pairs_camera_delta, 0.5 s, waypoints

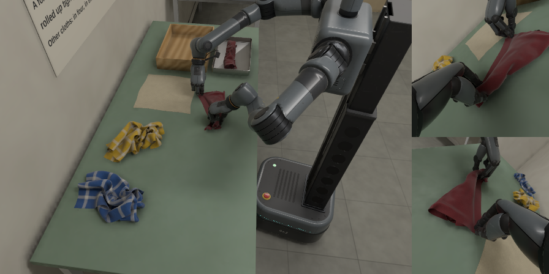R -25 -220 1495, 1 61 79, -12 79 -60, 0, tips 17 43 123, 24 52 125, 6 46 124, -14 42 57. L 52 -71 1357, -2 68 74, 97 20 -16, 3, tips 17 -35 125, 24 -55 125, 6 -53 126, -14 -43 56. Base. Camera 963, 1 -68 -73

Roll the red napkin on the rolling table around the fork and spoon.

R: position x=-1 y=-5 z=-1 rotation rx=+0.2 ry=+0.0 rz=+0.0 grip=+16 thumb thumb_x=+0 thumb_y=-16 thumb_z=+0 index index_x=+2 index_y=+16 index_z=+1 middle middle_x=+0 middle_y=+20 middle_z=+1 ring ring_x=+0 ring_y=-1 ring_z=+5 | L: position x=+0 y=+0 z=+0 rotation rx=-0.1 ry=+0.1 rz=-0.1 grip=+8 thumb thumb_x=+1 thumb_y=+5 thumb_z=-2 index index_x=+1 index_y=-10 index_z=+0 middle middle_x=+0 middle_y=-13 middle_z=-2 ring ring_x=+0 ring_y=+2 ring_z=+7 | base forward=+0 left=+0 turn_left=+0.0
